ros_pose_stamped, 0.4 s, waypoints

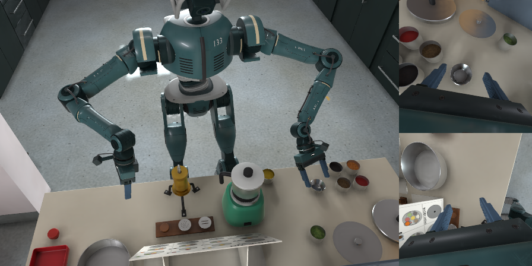R 489 -353 173, 19 -16 -97, -96 -23 -15, 64. L 524 379 62, 67 21 -71, 30 -95 0, 86. Base. Camera 1149 -191 1107, -68 11 -73, 19 98 -2
right_pose: {position: {x: 0.4888, y: -0.3532, z: 0.1730}, orientation: {x: 0.775, y: -0.620, z: 0.125, w: 0.004}}
right_gripper: {position: 0.0645}
left_pose: {position: {x: 0.5244, y: 0.3790, z: 0.0624}, orientation: {x: -0.915, y: -0.140, z: -0.375, w: 0.056}}
left_gripper: {position: 0.0857}
base: {forward: 0.0000, left: 0.0000, turn_left: 0.000}

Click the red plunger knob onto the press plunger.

right_pose: {position: {x: 0.5068, y: -0.4928, z: 0.1210}, orientation: {x: 0.847, y: -0.482, z: 0.219, w: 0.041}}
left_pose: {position: {x: 0.5244, y: 0.3789, z: 0.0624}, orientation: {x: -0.915, y: -0.140, z: -0.375, w: 0.056}}
base: {forward: -0.0001, left: -0.0002, turn_left: 0.000}
